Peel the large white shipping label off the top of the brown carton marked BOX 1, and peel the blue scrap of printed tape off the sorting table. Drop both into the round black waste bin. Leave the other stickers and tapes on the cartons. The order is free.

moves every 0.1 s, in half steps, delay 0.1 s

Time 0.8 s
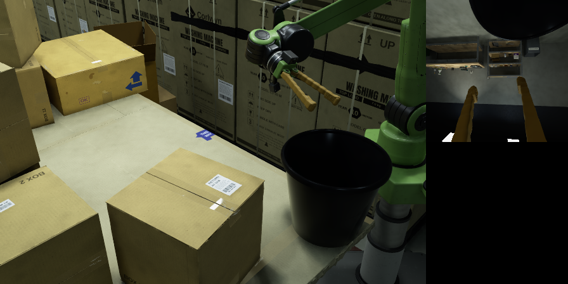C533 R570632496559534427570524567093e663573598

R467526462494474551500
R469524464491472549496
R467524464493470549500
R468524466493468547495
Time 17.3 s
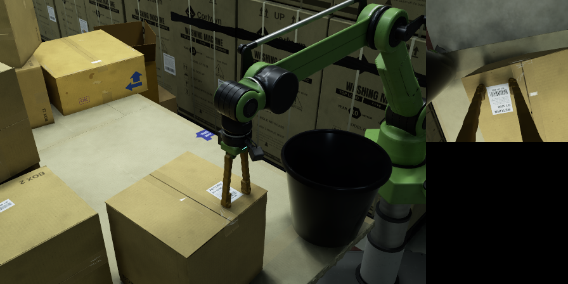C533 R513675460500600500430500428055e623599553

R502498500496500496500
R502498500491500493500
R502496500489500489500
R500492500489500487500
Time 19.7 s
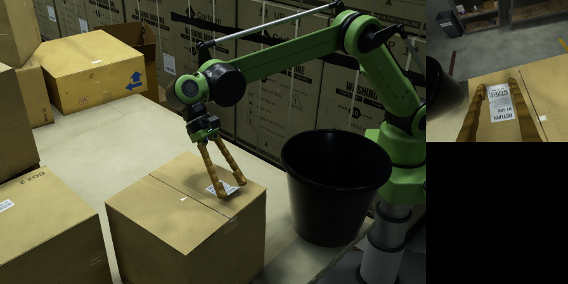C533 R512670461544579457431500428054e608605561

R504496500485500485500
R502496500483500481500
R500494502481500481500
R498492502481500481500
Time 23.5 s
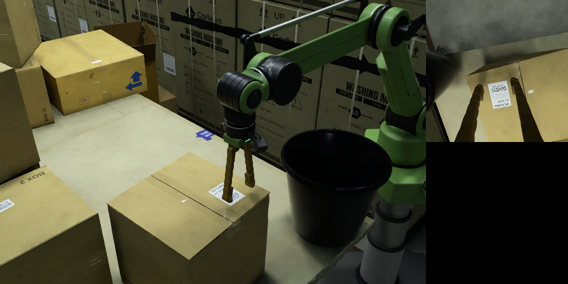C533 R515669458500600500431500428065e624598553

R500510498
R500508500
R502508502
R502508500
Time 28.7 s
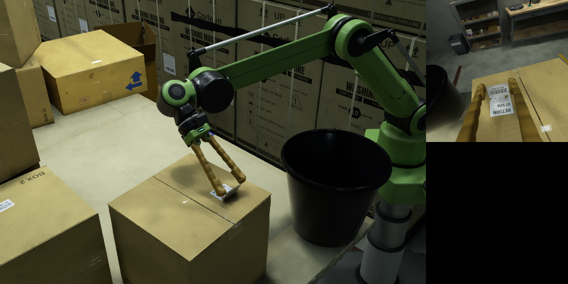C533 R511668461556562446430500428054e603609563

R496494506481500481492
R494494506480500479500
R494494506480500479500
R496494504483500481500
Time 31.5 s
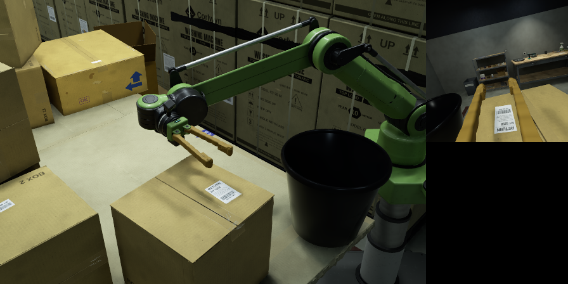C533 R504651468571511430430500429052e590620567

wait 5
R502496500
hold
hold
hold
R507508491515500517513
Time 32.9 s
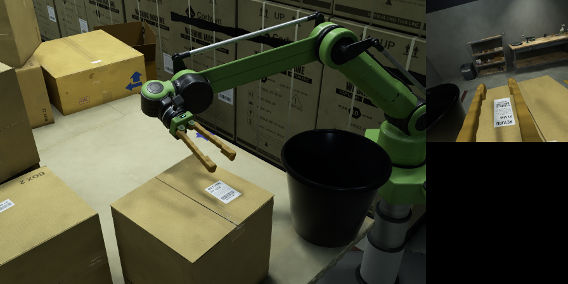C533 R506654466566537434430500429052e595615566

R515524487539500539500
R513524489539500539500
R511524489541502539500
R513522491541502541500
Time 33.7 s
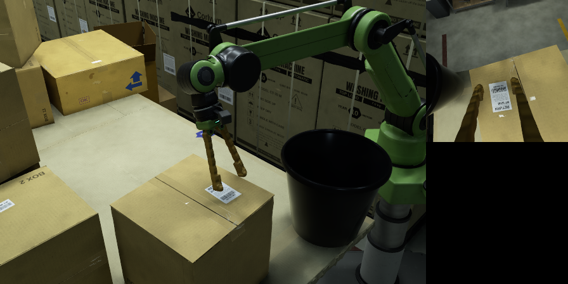C533 R510665462525594475428500430065e615601558

R509518491537500537500
R506510496522500525500
R504502498509500509500
hold
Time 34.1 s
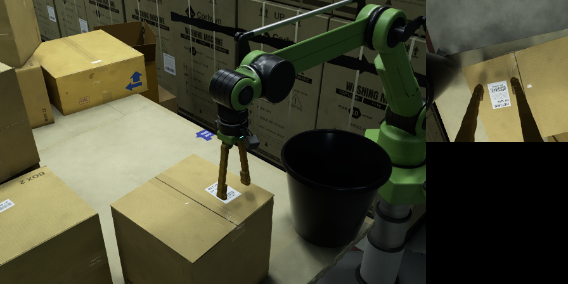C533 R512669460501600499428500430065e623599553

hold
hold
hold
R502500500
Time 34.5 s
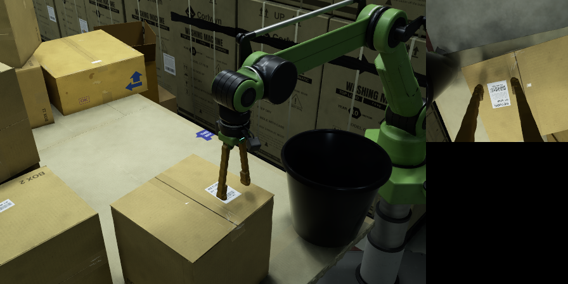C533 R512669460500600500428500430065e623599553

R504504500
R504508498
R502510496
R502510498
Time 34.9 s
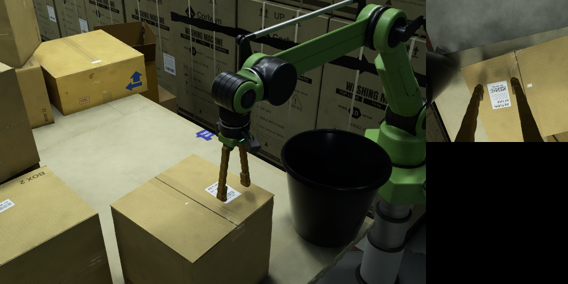C533 R512670460500600500428500430065e623599553

R502508498
R502508498
R502508498
R504508500
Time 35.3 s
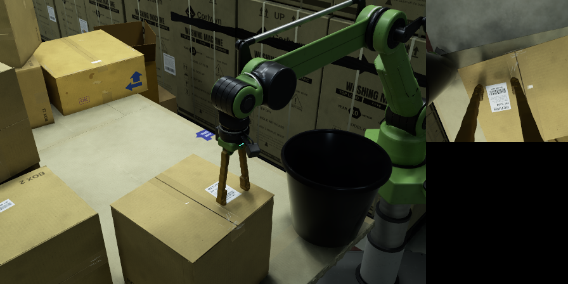C533 R511673459500600500428500430065e623600552

R504506500
R502504498
R502504498
R504504500
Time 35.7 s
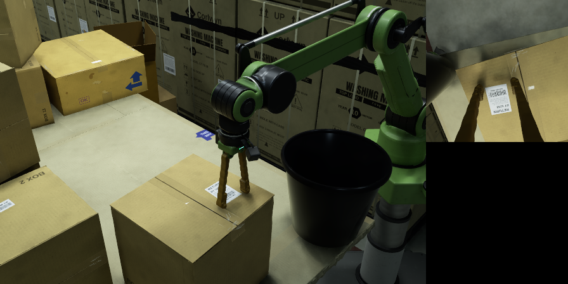C533 R511675459500600500428500430065e622600552

R504504500
R502498500
hold
hold
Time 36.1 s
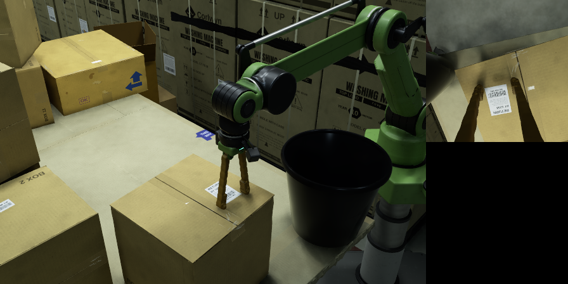C533 R511675459500600500428499430065e622600552

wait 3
R504500500
R504502500
R504502500500500500486
hold
hold
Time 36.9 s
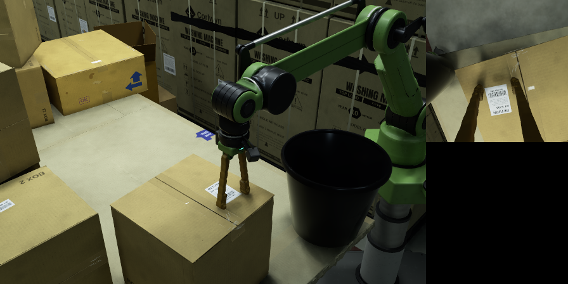C533 R511675459500600499428499430066e623600552

hold
hold
hold
R500504498
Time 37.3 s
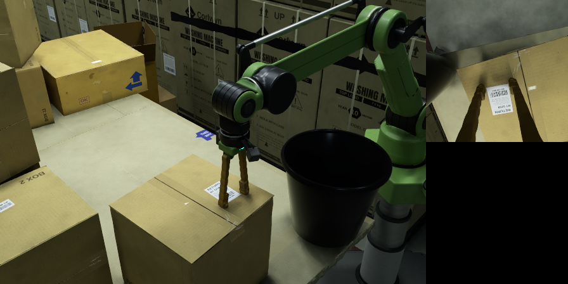C533 R512675459500600500428500430056e623600552

R500506498500500500494
hold
hold
hold
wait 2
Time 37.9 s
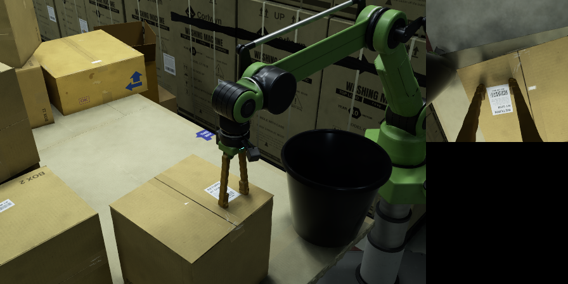C533 R512675459500600500428500430055e622600552

hold
R500498500494500494500
R500494498487500489500
R500490500485500485500
R500488500481500483500
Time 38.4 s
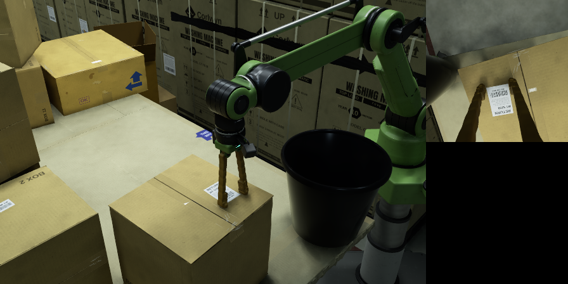C533 R511675459506600494428500430055e621600553

R500486502478500479500
R500486504478500479500
R500488502478500479500
R500488504478500479500
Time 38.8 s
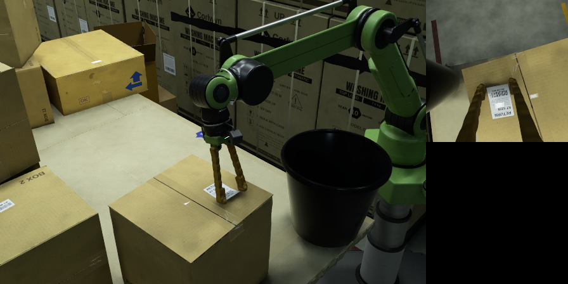C533 R511673460520596479428500430055e617601556

R498488504478500479500
R496488504481500481500
R498492502489500487500
hold
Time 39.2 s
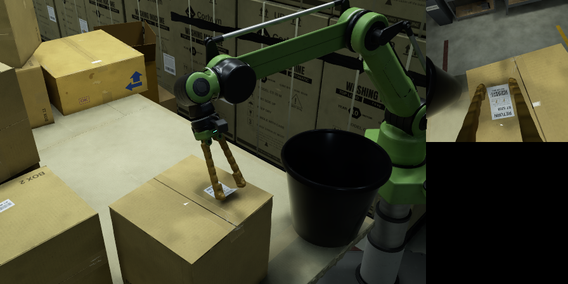C533 R510671461534587465428500430055e612603559

R504498500500500500500
hold
R504496500498502498500
R500494500491502491500
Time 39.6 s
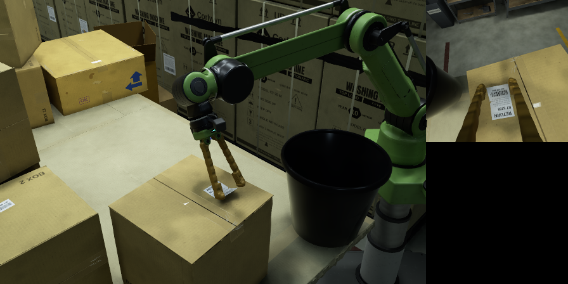C533 R510671461534587464428500430055e611603560

R498492504483500483500
R496490506478500479500
R496488504478500479500
R496488504481500481500
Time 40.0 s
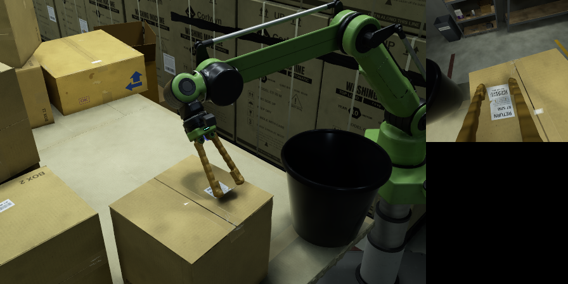C533 R510669461545576453428500431055e608605562

R496488506478500479500
R496488506478500479500
R494486506478500479500
R496484506479500481500
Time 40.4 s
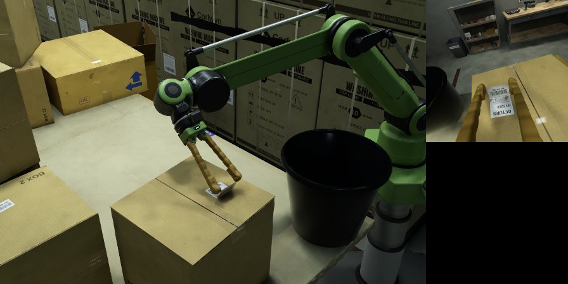C533 R508667463555560442428500431055e602609564

R496484506481500481500
R498488504487498489500
R500494500
hold
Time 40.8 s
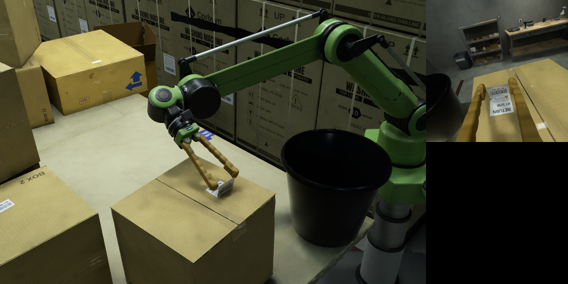C533 R507665463562547437428500430054e598613565

hold
hold
R504498498494500494500
R506500496487500489500
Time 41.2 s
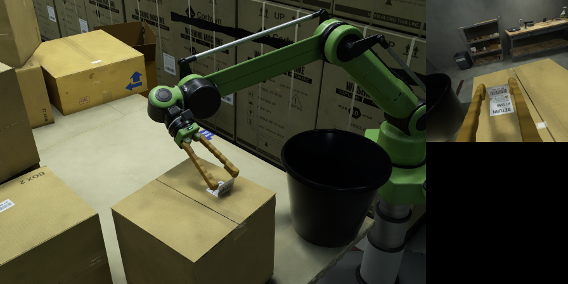C533 R507665463562546437428500430054e598613565

R504500498485500485500
R502500500485500485500
R500498502485500487500
R500498500487500489500
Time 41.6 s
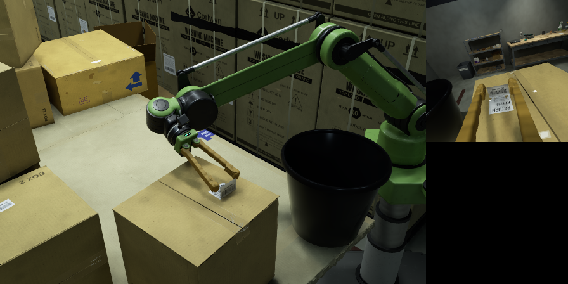C533 R508666463566532432428500430054e595616565

R500496500487500489500
R500494502487500489500
R500490504489500489500
R498490504489500489500
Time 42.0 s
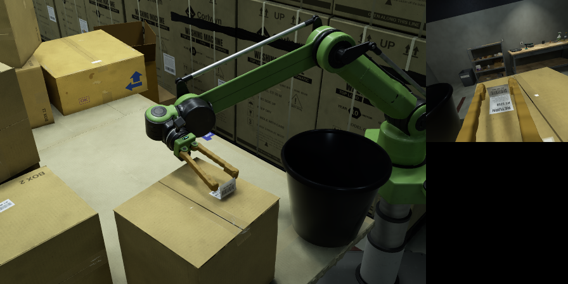C533 R507665463568522430428499430054e593618565

R498488504489500489500
R496486504487500487500
R496486504487502487500
R496484504487502487500
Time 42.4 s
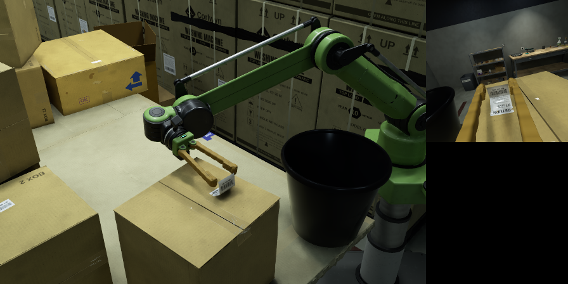C533 R507662464569515429428499430054e591619566

R496484504487500487500
R494484504487500487500
R496482504489500489500
R496482506489500491500
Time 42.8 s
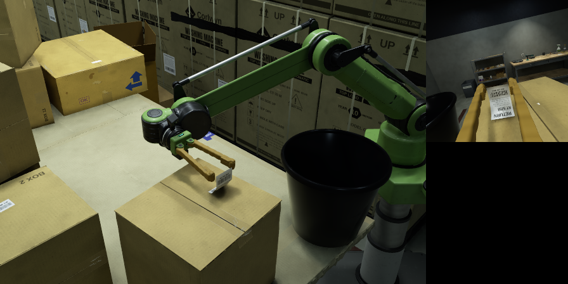C533 R505659466569506428428500431054e590621566

R496482506491500493500
R496482504
R498480502
R500478502502500502500
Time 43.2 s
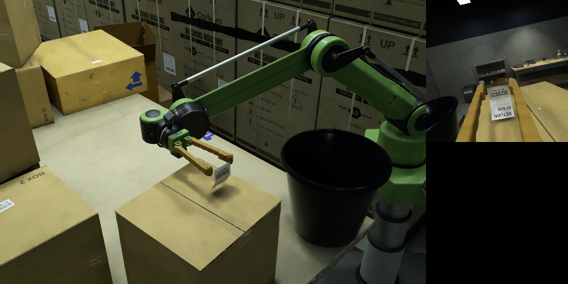C533 R504655467569500428428500431054e589622566

R500478502506500506500
R500478502509500507500
R502476502509500509500
R502478502507500508500
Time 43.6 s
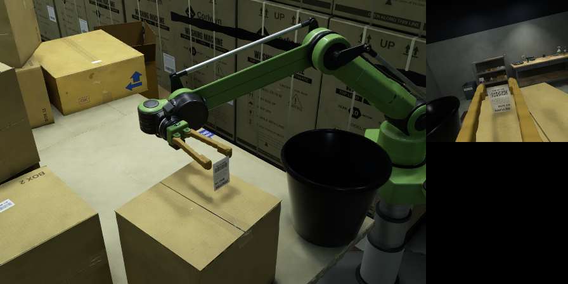C533 R504651467570506428428500430054e590620567

R502486500504500504500
hold
hold
hold
R508486503502500502500
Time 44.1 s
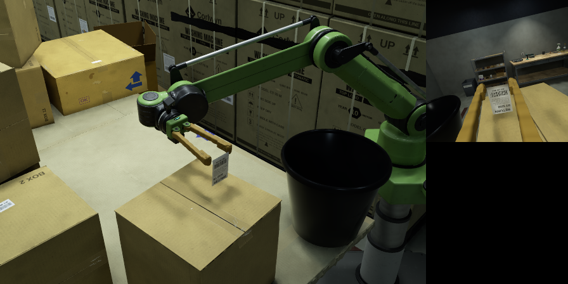C533 R504649467569510429428500430054e591619568

R519474509504502504500
R540478521506502506500
R556488532509500507500
R573498543511500509500
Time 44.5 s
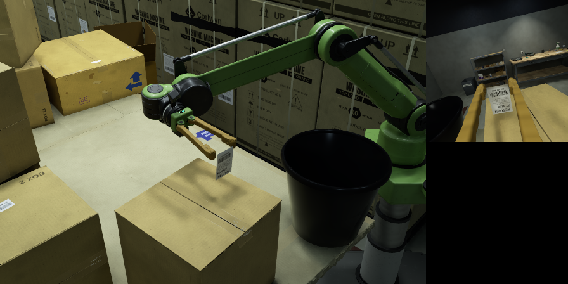C533 R508646470568513428428500431054e596612570

R586504548511500511500
R592506550511498511500
R592508550511498509500
R592508550511498509500
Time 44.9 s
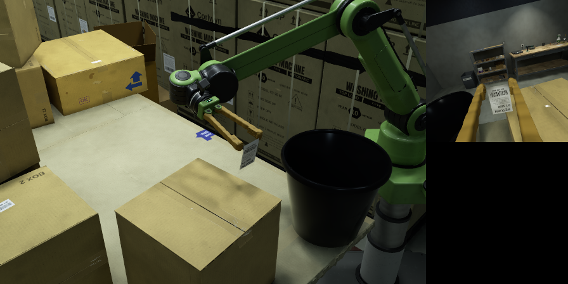C533 R525646480566523429427500432054e613596577

R592506550511498509500
R592508550511498509500
R592510550509498507500
R594508547509498507500
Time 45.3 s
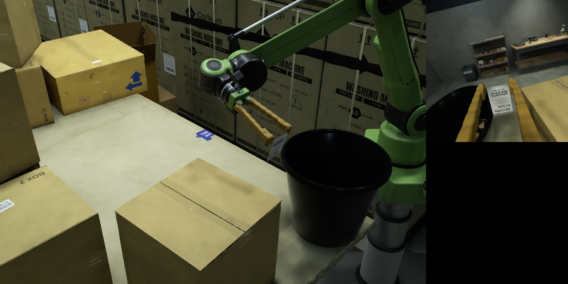C533 R545649491565533431427500432054e631584585

R591508546509498507500
R594510547509498507500
R594510547507498508500
R593512545506498506500
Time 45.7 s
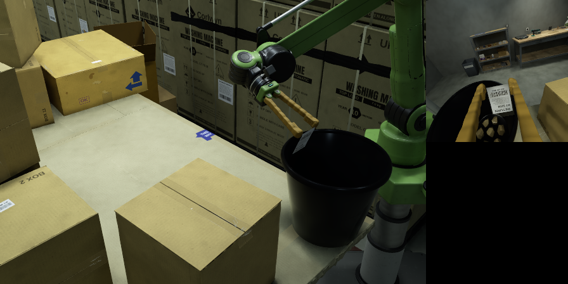C533 R565651502563540433427500432054e651576593

R589516544506496506500
R577520539506496506500
R562528530504498504500
R535542516502498502500
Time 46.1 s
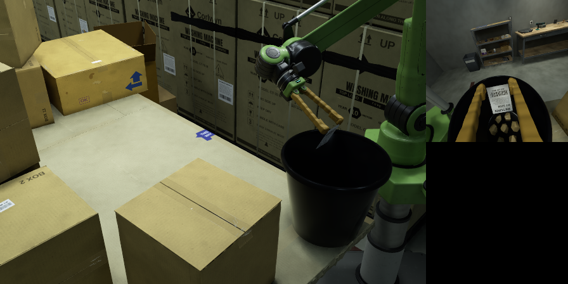C533 R583655511561546436428500431054e668572600

R510552503
R500550498
R502540500
R504520500
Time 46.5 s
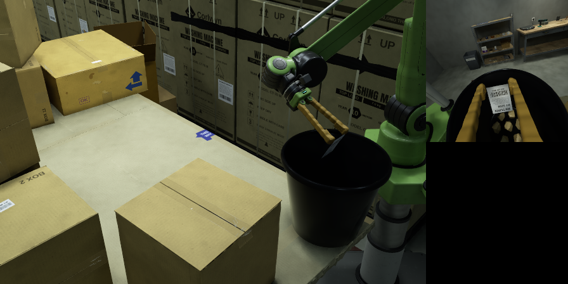C533 R587666513562546436428500430054e667572599

R502506498
hold
hold
R502496500500500500517
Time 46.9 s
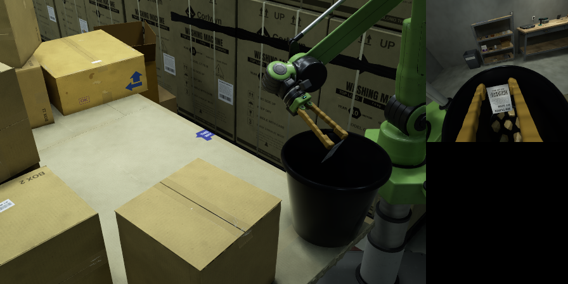C533 R587669513562547437428500430054e665573599

hold
hold
hold
hold
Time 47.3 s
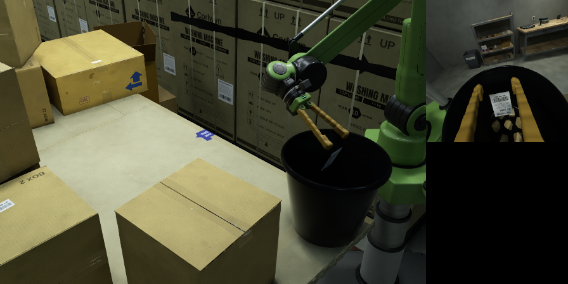C533 R587669513562547437428500430071e665573599

hold
hold
hold
hold
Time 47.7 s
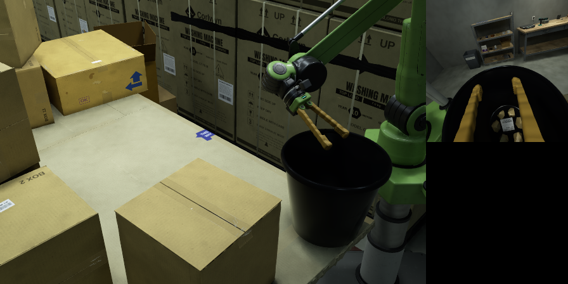C533 R587669513562547437428500430071e665573599

hold
hold
hold
hold
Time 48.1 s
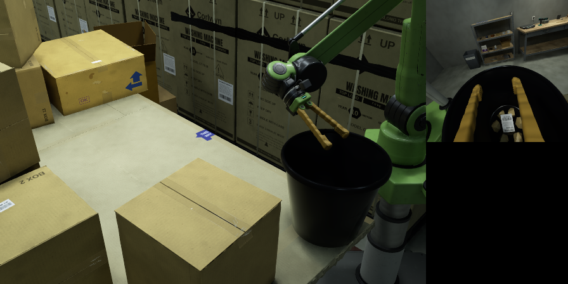C533 R587669513562547437428500430071e665573599

hold
hold
R497478486507500508503
R488462467515500515506
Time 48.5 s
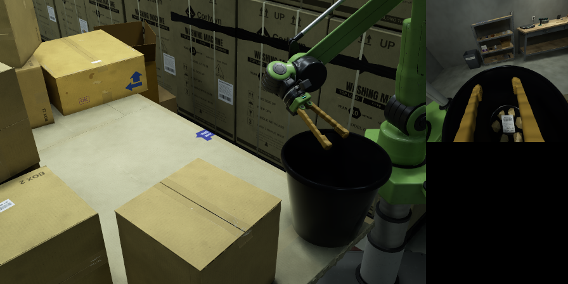C533 R587668513561547437428500430071e665573599

R477470433522498523500
R461488407526498528507
R450502393528500530500
R448512393526500532500
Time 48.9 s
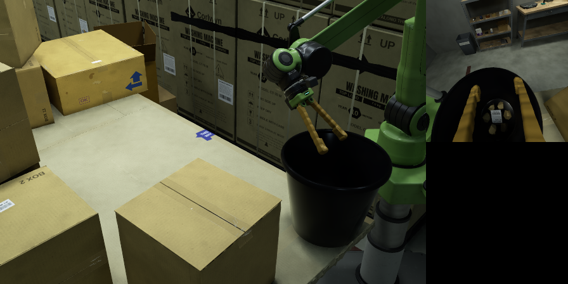C533 R580664497552568448430500429080e667573597

R446520396526500532500
R443524398528500532504
R443524400528500532500
R441526400526500532500
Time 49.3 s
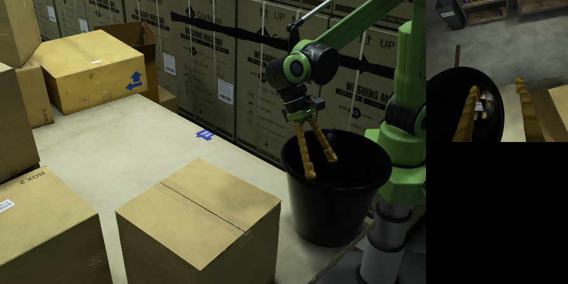C533 R567668475534588466431499427084e657575586

R437530402526500532500
R435530404526500532503
R433532407528500532500
R431532409528498532500
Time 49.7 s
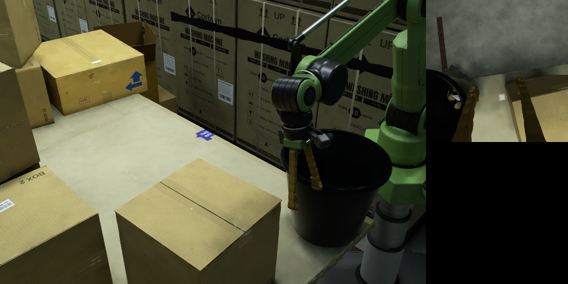C533 R553674454513598486433499426087e646583567

R432534415526498530500
R432536421524500530505
R433536429524500528500
R435538436524498526500
